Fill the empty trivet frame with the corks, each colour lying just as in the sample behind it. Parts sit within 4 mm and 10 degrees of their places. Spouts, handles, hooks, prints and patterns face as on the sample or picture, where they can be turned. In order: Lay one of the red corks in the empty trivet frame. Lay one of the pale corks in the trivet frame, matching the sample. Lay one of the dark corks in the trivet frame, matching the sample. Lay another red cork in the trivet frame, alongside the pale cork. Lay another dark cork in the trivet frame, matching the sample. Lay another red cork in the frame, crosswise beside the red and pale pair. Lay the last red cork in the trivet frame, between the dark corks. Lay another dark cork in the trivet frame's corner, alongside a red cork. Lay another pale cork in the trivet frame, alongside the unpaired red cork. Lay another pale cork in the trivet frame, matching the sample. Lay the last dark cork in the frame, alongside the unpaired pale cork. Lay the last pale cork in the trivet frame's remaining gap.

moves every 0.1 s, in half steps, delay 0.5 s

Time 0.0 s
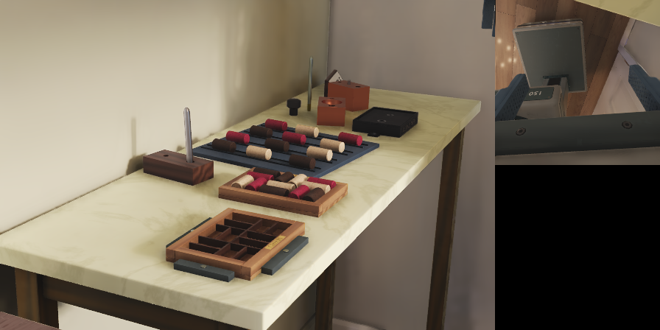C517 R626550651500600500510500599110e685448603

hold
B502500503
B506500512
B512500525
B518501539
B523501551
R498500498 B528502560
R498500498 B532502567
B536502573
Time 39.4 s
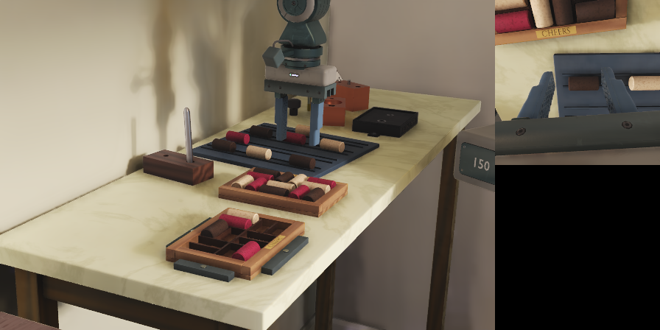C517 R528589580500600500413500548051e584466555

hold
hold
hold
R497512500500506500500
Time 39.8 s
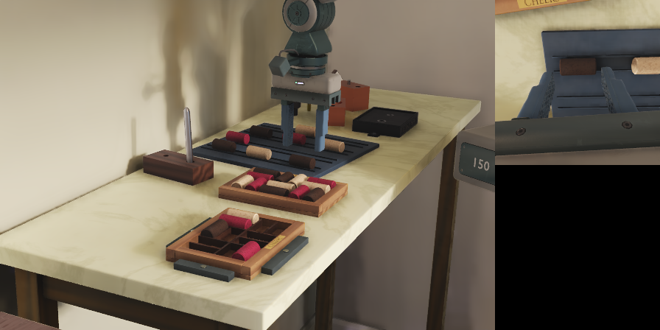C517 R530592585500600500413500550051e581467558

R497524500500512500500
R497528500
R500522500
R501512499
hold
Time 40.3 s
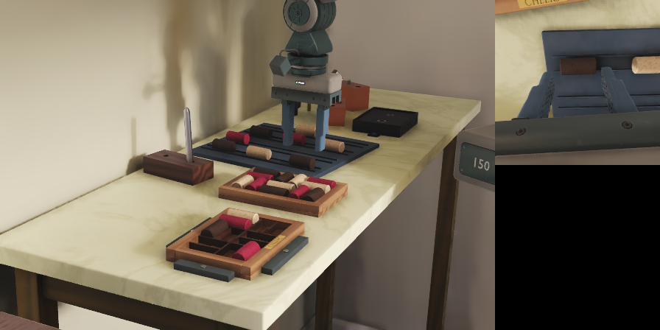C517 R530592585500600500413500550051e580467558

hold
R500500500500500500487
hold
hold
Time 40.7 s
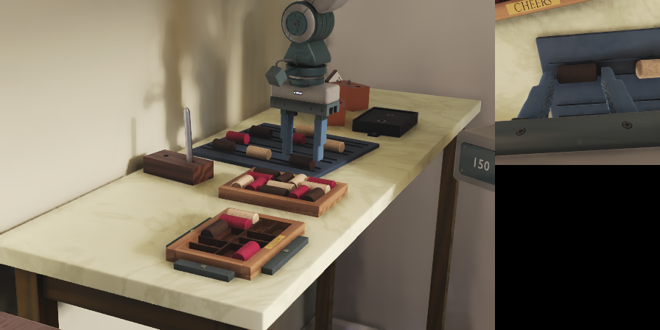C517 R530597585500600500416500554051e577470558

hold
R500498500500500500494
R500488500
R499474499
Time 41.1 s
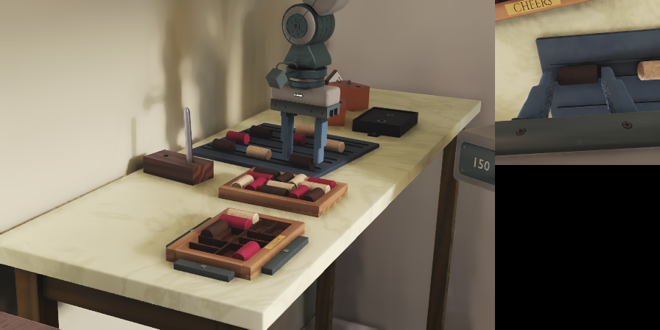C517 R530598585500600500416500554043e577470558

R494462487
R489458473
R481464450501498499500
R472472431501496499500
R466480412500496500500e509508451
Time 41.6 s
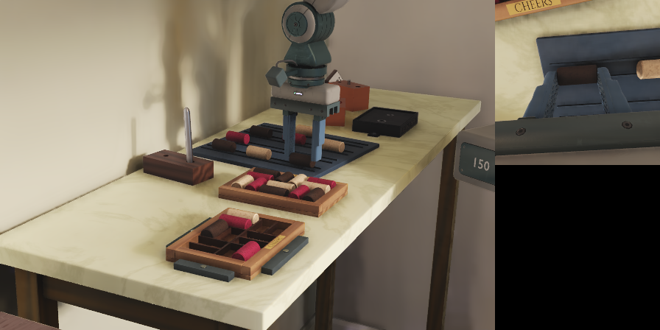C517 R529595584500600500416500554043e579469558

R461486403500496500500
R459492399
R459498396500496500500
R459500396499496501500
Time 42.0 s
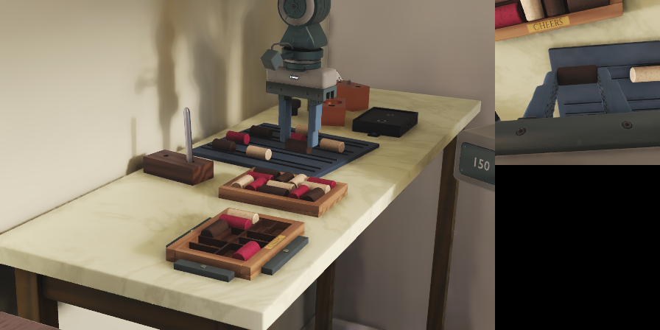C517 R526588575500600500415500553043e583467553

R458500398499496501500
R459500399
R459500399500496500500e490538450
R459500396
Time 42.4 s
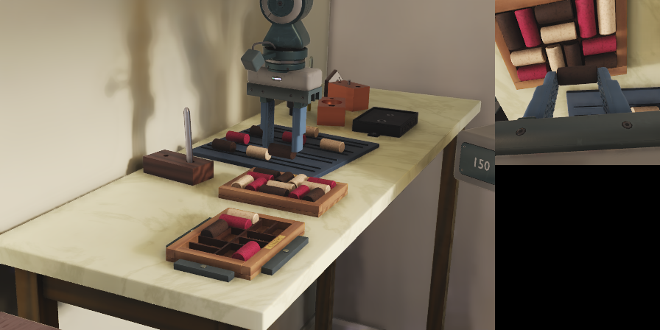C517 R517586555500600501414500551043e584470542

R458500398499496501500
R459502399
R459502399499496501500
R459506396500496500500
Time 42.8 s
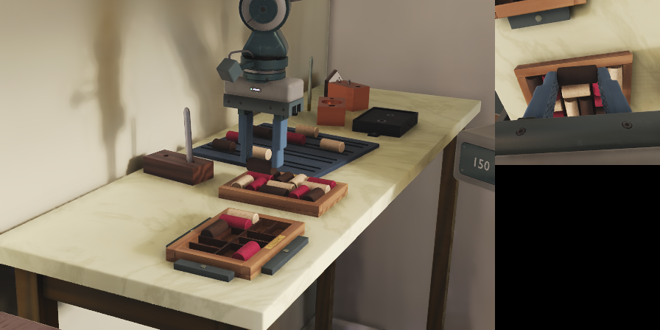C517 R509586534500600500413500549043e581477533

R459512399500496500500
R463518412
R469522425499498501500
R478528447499496501500
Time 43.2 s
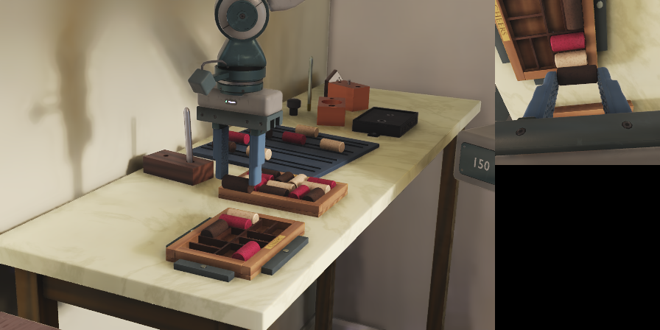C517 R500586513500600500412500547043e578487524

R485532465e485546484
R492524485
hold
hold
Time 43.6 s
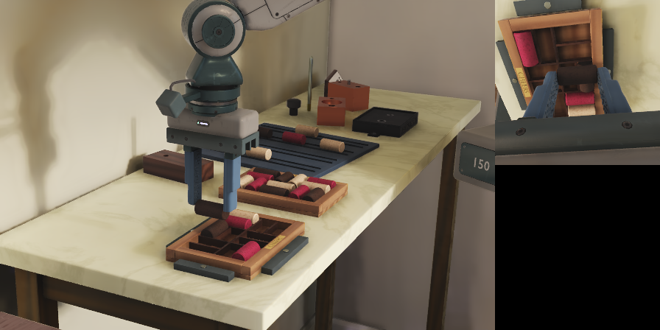C517 R493589494500600501411500545043e572500518

R500498500
hold
R499504499
R499508499
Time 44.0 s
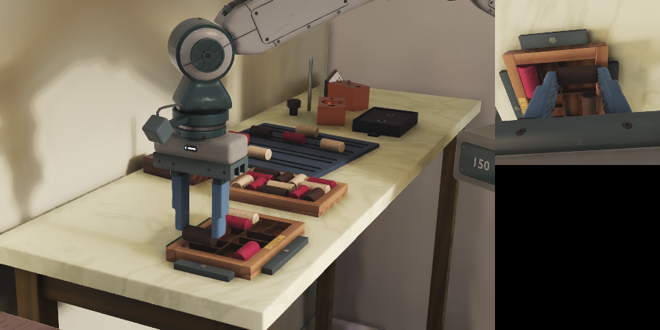C517 R491594489500600500410500544043e570507516

R499514499
R500514500
R501516501
R501514501
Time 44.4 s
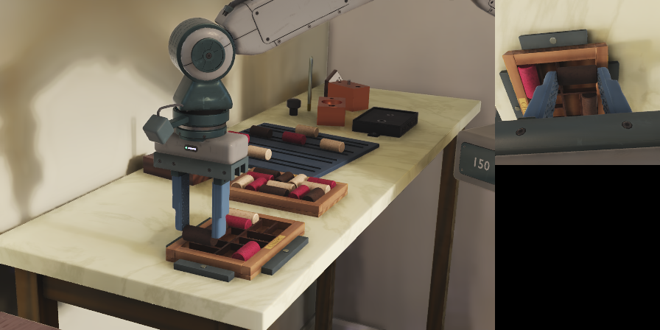C517 R491594489500600500410499544043e570507516

R500510500
R500504500500500500510
R500502500500500500505
hold
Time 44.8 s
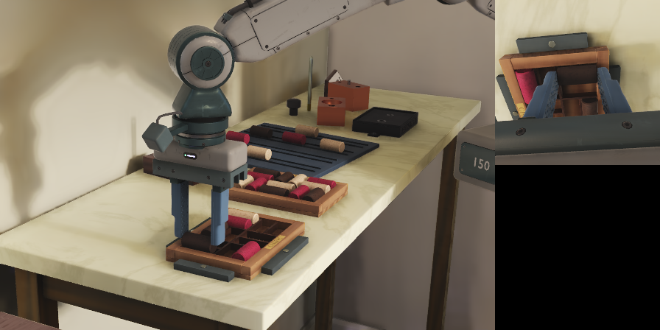C517 R491597489499600500410499544043e569508516

hold
R500496500
R500486500
R500474503
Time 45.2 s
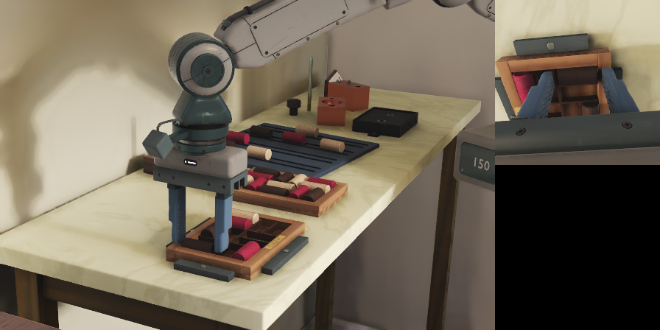C517 R491598489500600500410500544049e569509516

R504470516
R508472533500502500503
R516476556
R522478577499502499500
R527482597499504499500
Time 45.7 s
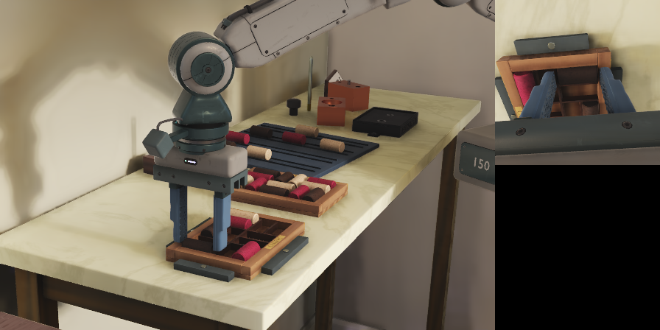C517 R491597489500600500410499544048e570508516

R528484610e521438535
R529486615
R527486616503502500500
R524488616
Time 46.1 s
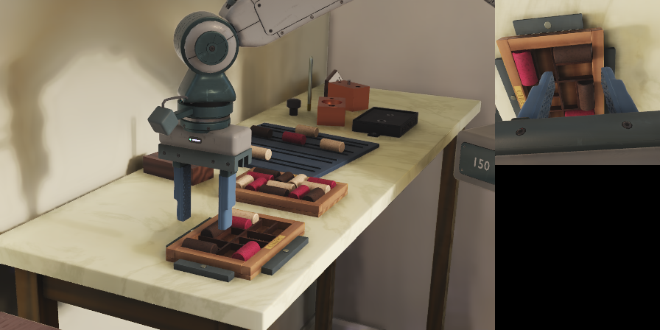C517 R493591497499600500410499544051e572498520

R522490616501504499500
R519492616
R515494617500502500500
R512498617500502500500
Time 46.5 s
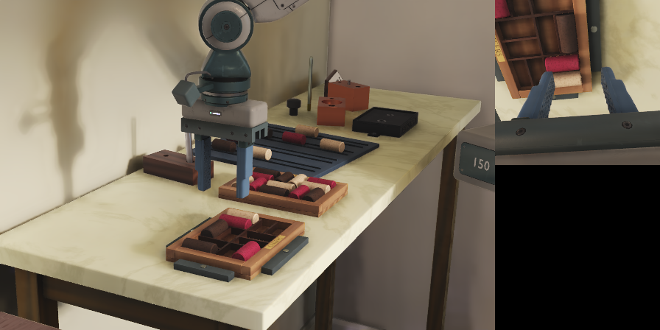C517 R499588520500600499411500546051e576485528

R509500616e489488548
R505502618500504500500e485494546
R502502618
R499504617
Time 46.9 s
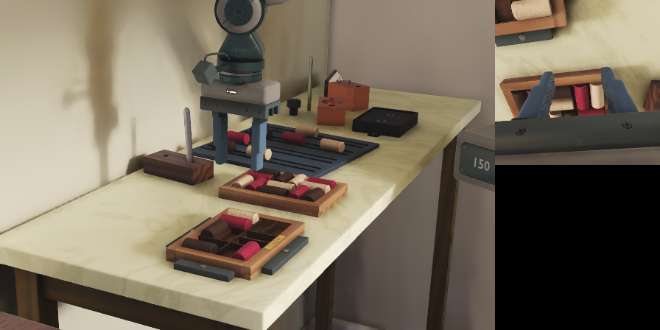C517 R503586544500600500412500548051e576478539

R496506617501502499500
R493508617501504499500
R492508619
R487510620501502501500
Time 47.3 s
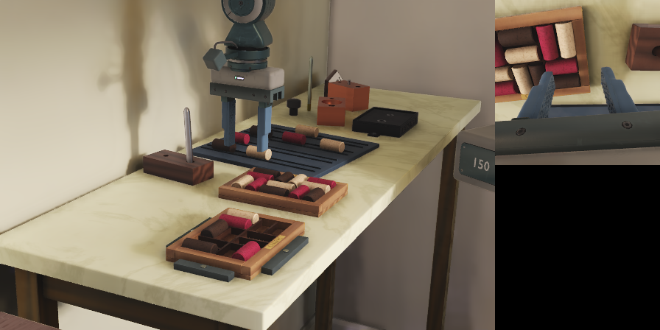C517 R505586568500600500413500550051e573476550

R488512617501502501500e468526557
R488512603500504500500e471530551
R489512586
R490514563
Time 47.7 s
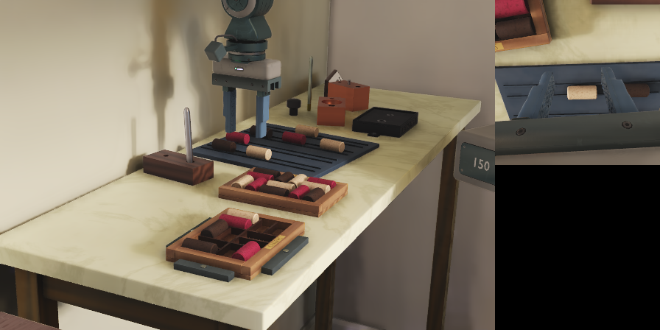C517 R504588592501600500414501551051e567478562

R494514541501502501500
R498510518
R500504506
hold
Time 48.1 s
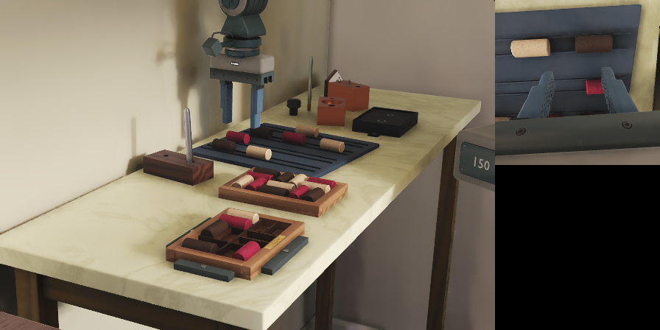C517 R502590615500600500415500553051e561484573

hold
R500512500
R500522500
R500526500
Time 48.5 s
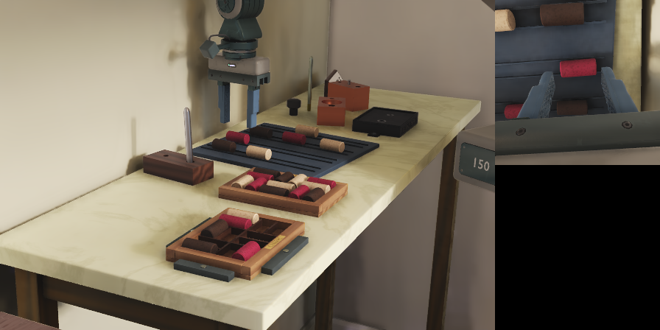C517 R501592622500600500416500554051e560486577

R500520500
R500512500
R500506500
hold
hold
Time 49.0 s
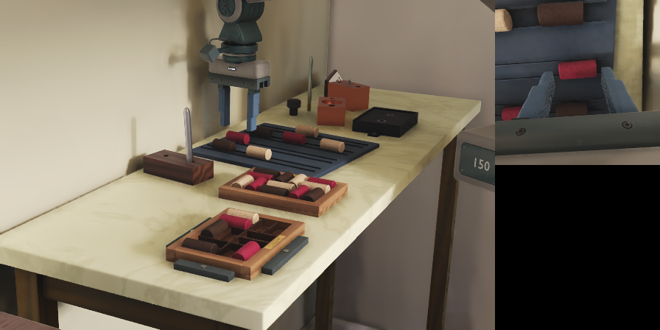C517 R501595622500600500416500554051e559488577

R501500501500500500487
hold
hold
hold
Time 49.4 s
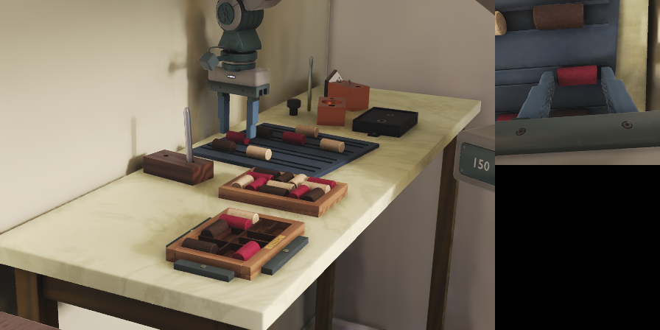C517 R501598622500600500416500554051e558489578

R500496500500500500494
R500486500
R500474497
R501464486500508500500
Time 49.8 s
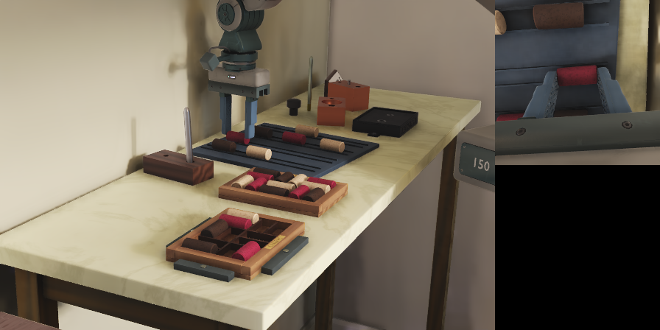C517 R501598622500600500416500554043e558489578

R503460470500520500500
R504462445500528500500
R508470425500534500500e520478441
R510480407499536499500e522480429
R510486399499536499500
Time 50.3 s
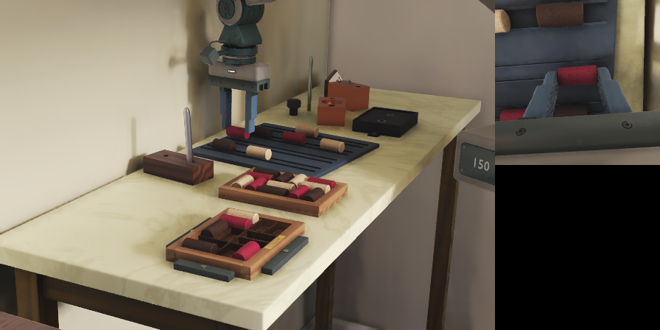C517 R501593621500600500417500556043e560486577

R511490393500536500500
R511496393500536500500
R511500390500536500500
R509500391499536499500
